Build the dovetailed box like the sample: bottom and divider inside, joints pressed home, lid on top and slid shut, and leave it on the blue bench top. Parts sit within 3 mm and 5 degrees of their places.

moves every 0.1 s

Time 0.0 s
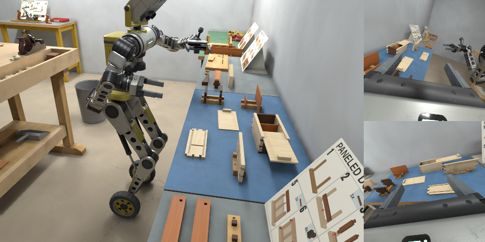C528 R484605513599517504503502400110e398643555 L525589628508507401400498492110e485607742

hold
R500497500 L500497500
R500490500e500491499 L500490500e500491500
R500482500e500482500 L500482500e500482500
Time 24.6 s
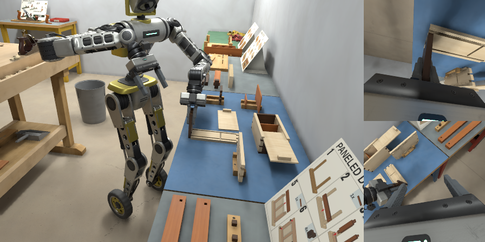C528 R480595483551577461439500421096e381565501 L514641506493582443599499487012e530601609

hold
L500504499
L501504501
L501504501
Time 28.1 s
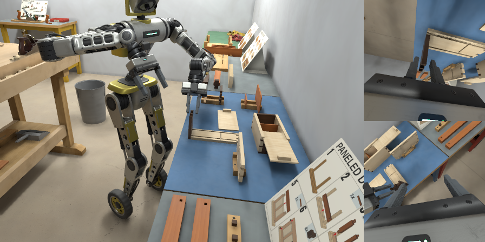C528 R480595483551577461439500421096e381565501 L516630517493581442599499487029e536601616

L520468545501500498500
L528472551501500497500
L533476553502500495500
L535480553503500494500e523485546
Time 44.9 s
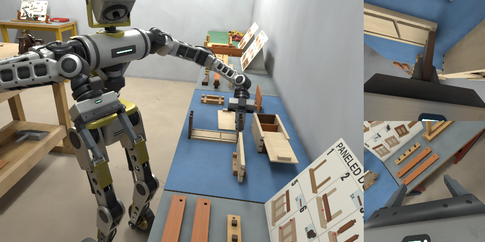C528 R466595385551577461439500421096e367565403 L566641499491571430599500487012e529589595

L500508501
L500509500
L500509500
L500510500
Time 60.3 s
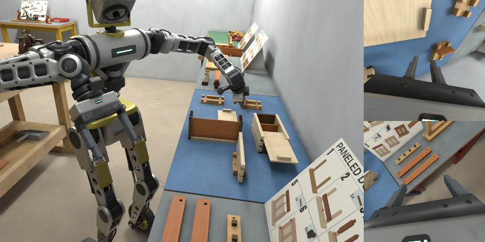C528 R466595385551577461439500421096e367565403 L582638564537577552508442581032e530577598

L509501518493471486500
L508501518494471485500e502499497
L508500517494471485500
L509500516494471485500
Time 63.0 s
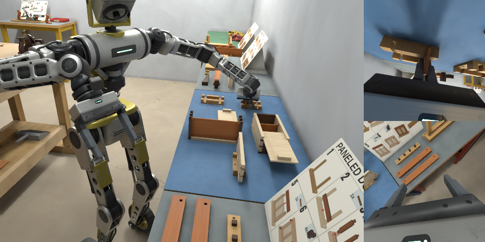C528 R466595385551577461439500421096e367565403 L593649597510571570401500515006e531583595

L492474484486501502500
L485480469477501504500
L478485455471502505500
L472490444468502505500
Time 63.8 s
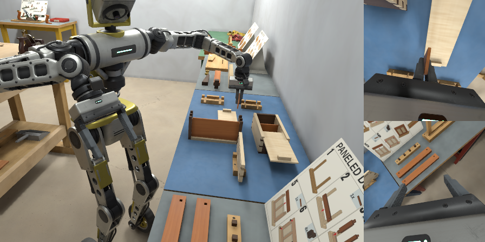C528 R466595385551577461439500421096e367565403 L573637557502600498402502519006e522570609

L465497434467499506500
L465497435467499506500
L465496436467498507500
L467496440469497507500
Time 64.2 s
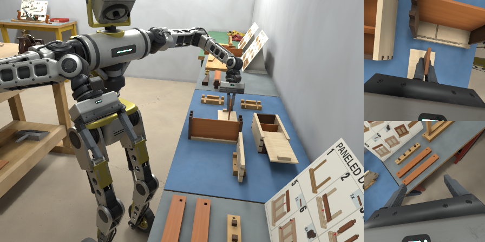C528 R466595385551577461439500421096e367565403 L558635530494588453401502516006e520568612

L473497452475497505500
L481497467482497504500
L491498483490498502500
L497500494
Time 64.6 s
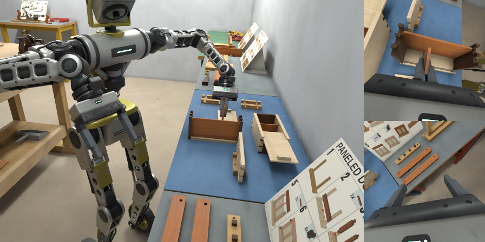C528 R466595385551577461439500421096e367565403 L549634515491572431401500512006e520570612

hold
hold
L499506490500500501500
L497512480
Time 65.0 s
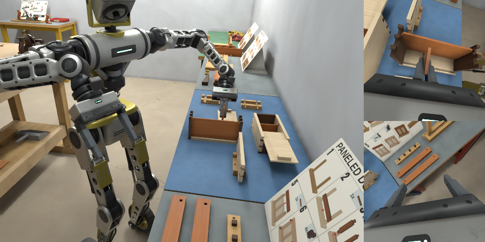C528 R466595385551577461439500421096e367565403 L549634514492571430401500512006e521571611

L497516476
L497517479500500500500
L498515487
L500511496
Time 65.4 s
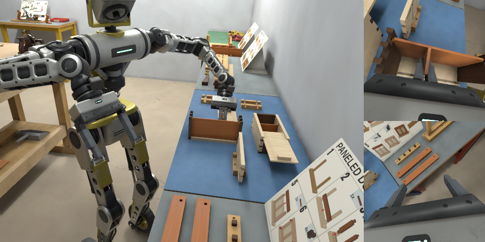C528 R466595385551577461439500421096e367565403 L547641505490571430401499513006e524580605

L500505499
L499501497
hold
L500500499
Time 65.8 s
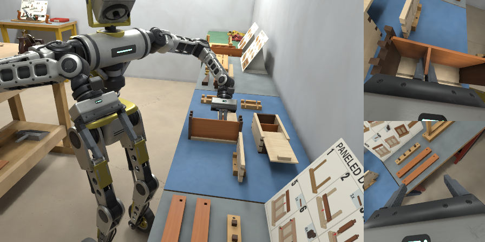C528 R466595385551577461439500421096e367565403 L548643504491571430401499512006e524581604

hold
hold
L500500500500500500521
hold
hold
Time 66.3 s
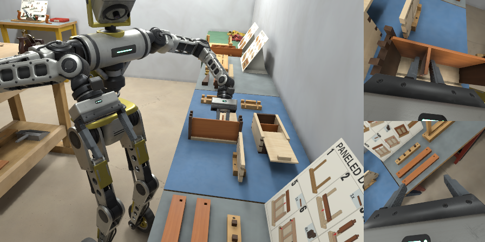C528 R466595385551577461439500421096e367565403 L548643504491571430401499513027e524581604

hold
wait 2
L501490509500500500512
L503480519
L503475524
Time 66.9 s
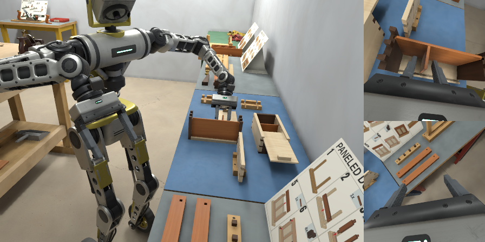C528 R466595385551577461439500421096e367565403 L548639508491571430401499512039e523577607

L503475519
L505476503500500501500
L507478483
L509485461501500502500
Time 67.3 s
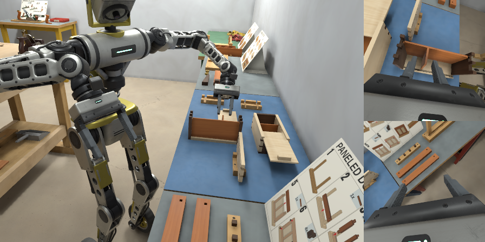C528 R466595385551577461439500421096e367565403 L550629509490571430401499512039e522573609

L511491445502500503500
L513495437504501503500
L513498435506501501500e529525434
L511502436509501499500e526513428
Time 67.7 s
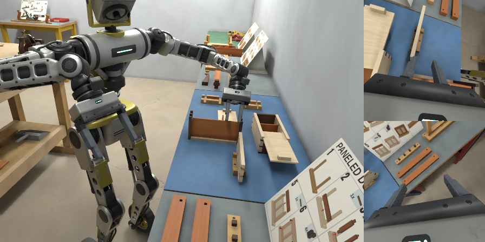C528 R466595385551577461439500421096e367565403 L555626484487574434401494513039e534587586

L510506438512501497500
L508515441512501495500
L506525446511500493500
L502532458507500494500
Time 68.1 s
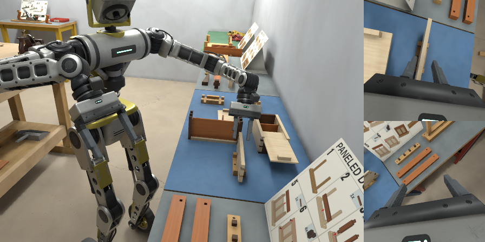C528 R466595385551577461439500421096e367565403 L559632458491585448401498514039e539589554

L499535471503500497500
L498534481
L498528487
L499515493
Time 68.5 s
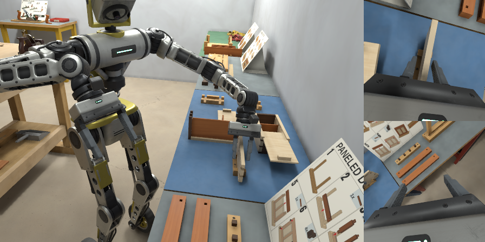C528 R466595385551577461439500421096e367565403 L558645448493587451401500514039e536594542

L500505498
hold
L500500500
L500500500500500500462
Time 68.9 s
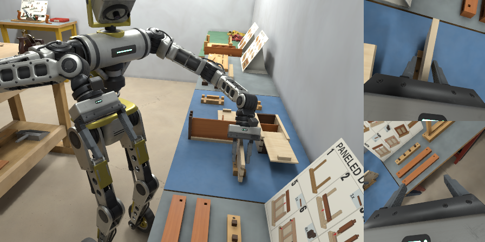C528 R466595385551577461439500421096e367565403 L558646447493587450401500514039e536594542

hold
hold
hold
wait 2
L500486500
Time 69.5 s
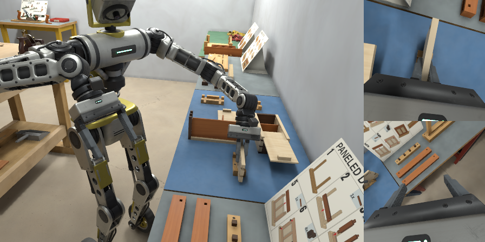C528 R466595385551577461439500421096e367565403 L558646447493587450401500514012e536594542

L500470500
L501453500e509478503
L500443500e510473502
L500438500e508473500
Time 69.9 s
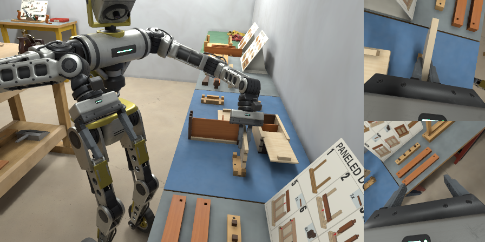C528 R466595385551577461439500421096e367565403 L558632447493586450401500514012e539586543

L500441500e506474497
L500452500e504478497
L499466500e503482497
L499482500e501492498
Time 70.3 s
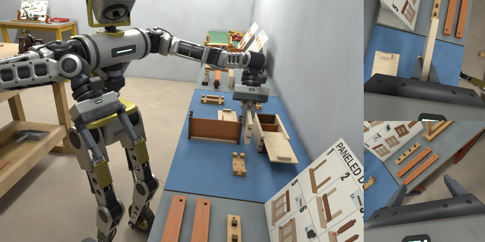C528 R466595385551577461439500421096e367565403 L558608448493587450401500514012e541577542

Le500498499
hold
hold
hold
hold
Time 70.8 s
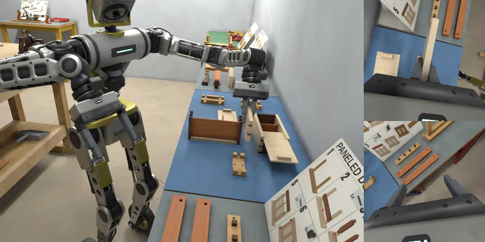C528 R466595385551577461439500421096e367565403 L558606448493587450401500514012e541576542

B504500504
B516500513
B529501523
B533501527
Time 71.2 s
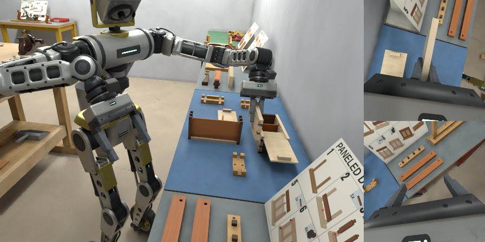C528 R475595383553576463442500418096e376565398 L565606449495587450401500510012e545576542

B525500520
B510500511
B500500514
B496500530
